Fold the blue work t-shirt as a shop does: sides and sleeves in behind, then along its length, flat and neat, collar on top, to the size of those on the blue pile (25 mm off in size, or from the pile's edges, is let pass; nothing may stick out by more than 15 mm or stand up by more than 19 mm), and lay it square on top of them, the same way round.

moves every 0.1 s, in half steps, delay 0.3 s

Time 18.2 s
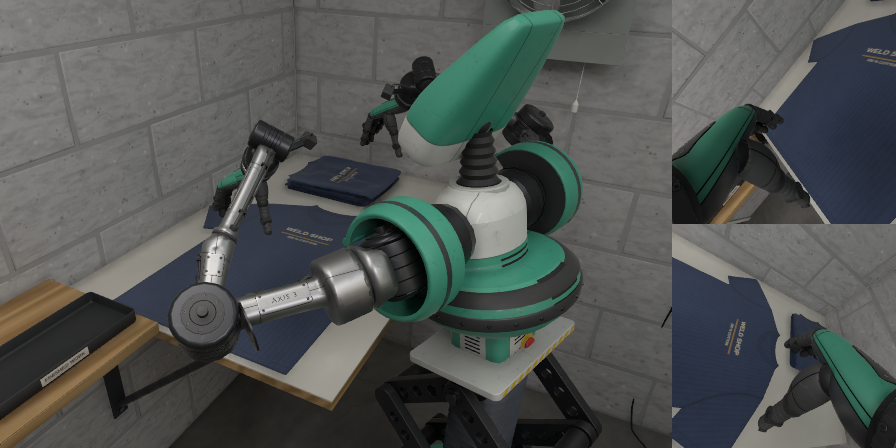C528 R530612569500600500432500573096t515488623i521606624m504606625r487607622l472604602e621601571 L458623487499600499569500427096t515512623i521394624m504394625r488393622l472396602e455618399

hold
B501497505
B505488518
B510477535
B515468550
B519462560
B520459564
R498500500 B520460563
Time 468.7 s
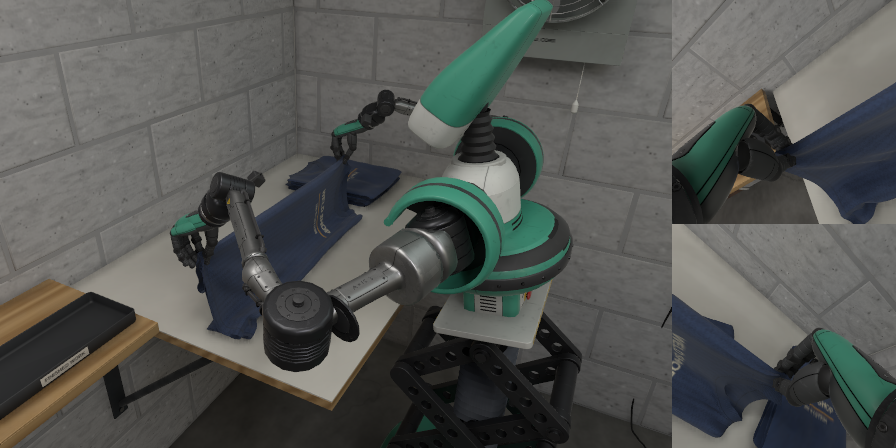C528 R507641627489599505408488539000t515538624i522552626m505551625r488547621l472585610e617616608 L433643484497600505589505454000t515464625i521449626m506449625r487453622l472452609e488614393

R535458486 L523460483498500496500
R533458486498502498500 L525460484
R533458486498502498500 L525460484500500496500
R531460488 L521462485500500496500e506484494
R529462490500500498500 L521464487498500496500e502484498
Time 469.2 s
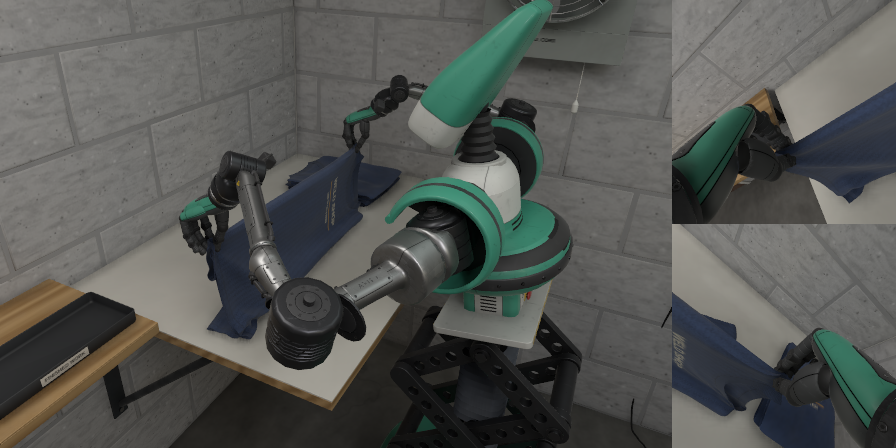C528 R515631622490599505409489539000t515538624i522552626m505551625r488547621l472585610e625603605 L440632480499600504589502454000t515464625i521449626m506449625r487453622l472452609e490611390

R525466490 L517468489
R522472493 L513474491498502498500
R516480495 L509482491
R510486497 L506488494500500498500
R502494502 L500496498
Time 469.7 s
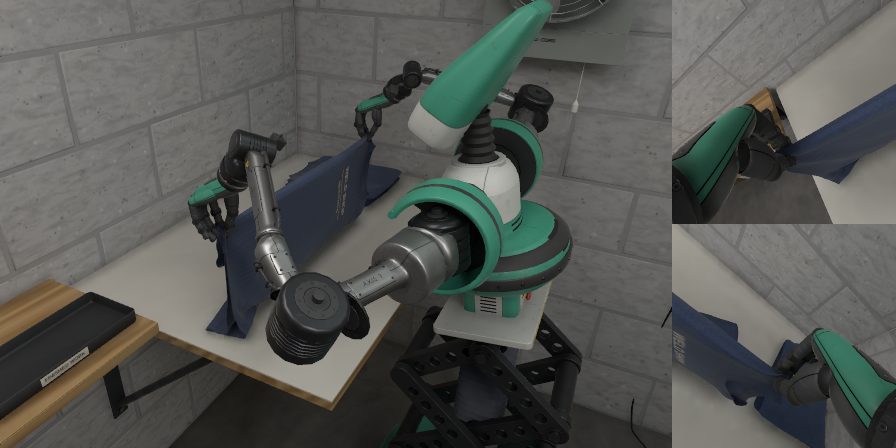C528 R523621618492600504409491540000t515538624i522552626m505551625r488547621l472585610e632594600 L446623477502600503589500454000t515464625i521449626m506449625r487453622l472452609e492608389

R496502506 L494502502
R489510509 L488510505
R483516511 L482516507500500502500
R479520513 L479520509
R475524516 L477524511
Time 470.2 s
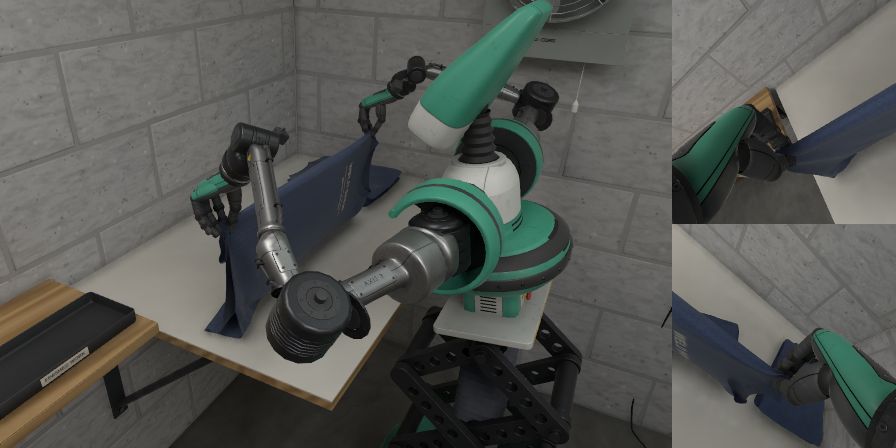C528 R525618617492600504409491540000t515538624i522552626m505551625r488547621l472585610e634593599 L448621476503600502588499453000t515464625i521449626m506449625r487453622l472452609e492607389

R471528518500500502500 L475528514502500502500
R469530518 L471530514502500504500
R467530518 L471530514
R467530518502500502500 L471530514500500502500
R467530516 L471530514500498504500
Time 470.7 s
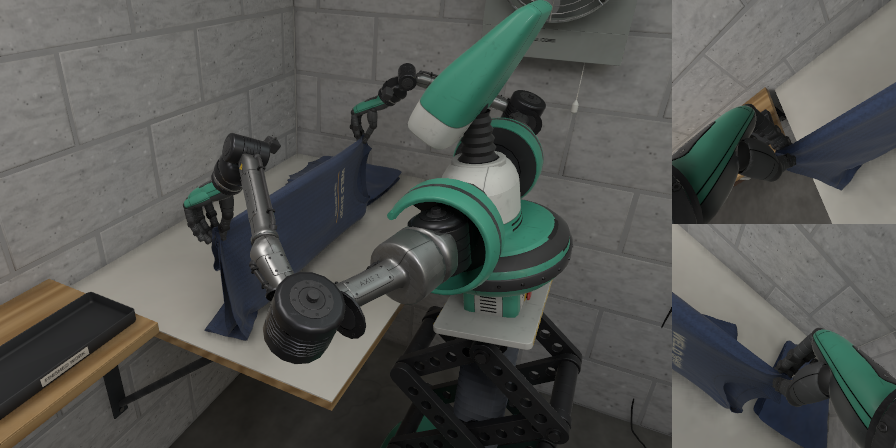C528 R519624621491600503409491540000t515538624i522552626m505551625r488547621l472585610e627600604 L443627479502600503588500453000t515464625i521449626m506449625r487453622l472452609e490609390

R469530516 L473530514502498504500
R469530516502498502500e470532506 L471532514
R469530516 L471532514502500502500
R471530516 L471532514500500504500
R471532516 L471532514500500504500
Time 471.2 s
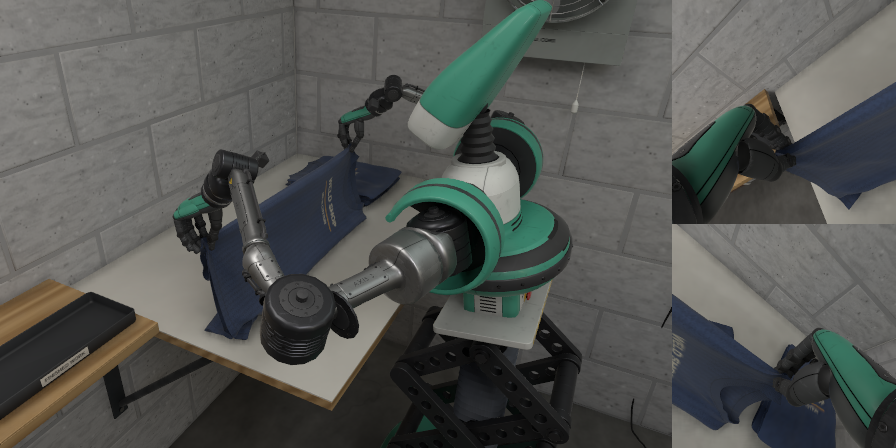C528 R510633625491600504409490540000t515538624i522552626m505551625r488547621l472585610e617615608 L435635483499600504589502454000t515464625i521449626m506449625r487453622l472452609e488612393

R469530516 L471532514502500504500
R469530516502500502500 L473532514
R469530516 L473530514
R471530516 L471530516500500504500
R471530516500498502500 L471532516
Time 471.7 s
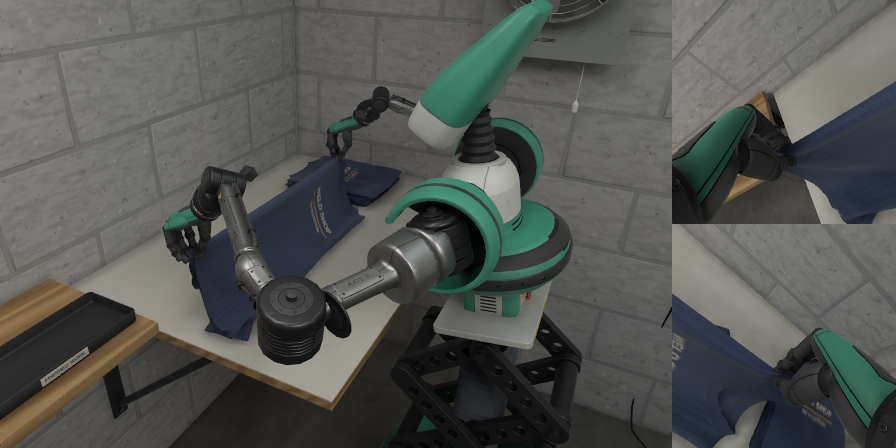C528 R502642629490599504409489539000t515538624i522552626m505551625r488547621l472585610e609623608 L428643487497600505588505453000t515464625i521449626m506449625r487453622l472452609e485615397

R469530516 L473534514502500504500
R469530516502500502500 L473532514
R469530514 L471532514502500504500
R471532516502500502500 L471532514
R471530516 L473532516502500504500
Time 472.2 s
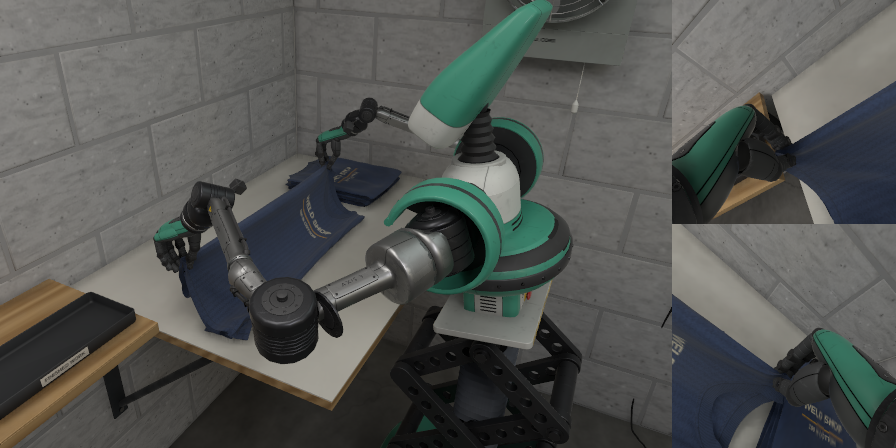C528 R493651634489599504408488538000t515538624i522552626m505551625r488547621l472585610e601630608 L421651491495600506588507453000t515464625i521449626m506449625r487453622l472452609e483618401

R471530516500500504500 L473532516
R471530514 L473532514500500504500e491508519
R469530516502498502500 L473532514500500504500e491506519
R469530516 L473532516502500504500
R471532516502500502500 L473532516502500504500
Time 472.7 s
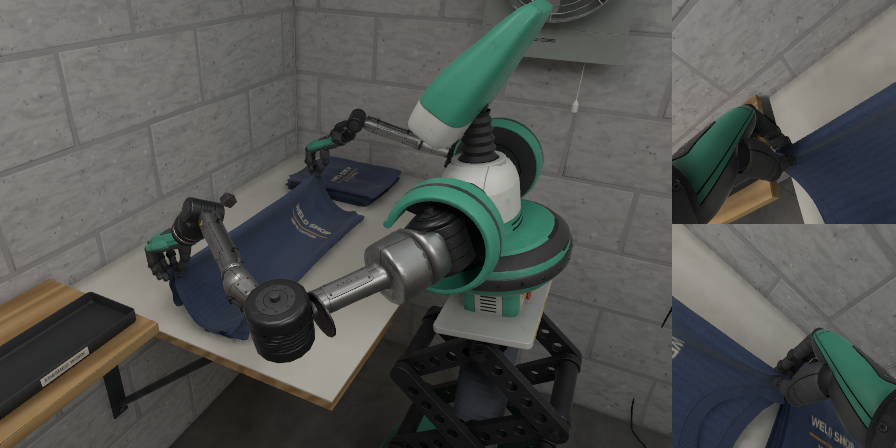C528 R485659638488599505409487538000t515538624i522552626m505551625r488547621l472585610e593635606 L413660495493599508588510453000t515464625i521449626m506449625r487453622l472452609e481622406

R471530516 L475532516502500504500
R471530516502500502500 L475530516502500504500
R469530514500500504500 L473530514502498504500
R471532514 L473530516
R471532514502500502500 L475530516500500504500
